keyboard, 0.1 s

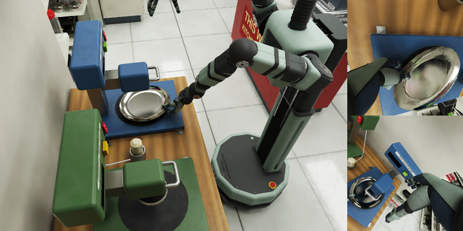R -33 492 901, 0 100 0, -99 0 -16, 81, tips 13 -10 103, 18 89 104, 3 90 105, -11 90 102. L -48 900 819, -87 25 43, -18 -96 20, 0, tips 14 -48 102, 19 -60 105, 5 -59 104, -9 -36 47. Camera 950, 0 77 64, 100 0 0

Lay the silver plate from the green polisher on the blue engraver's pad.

L> a3 f4 w2 k1 l3
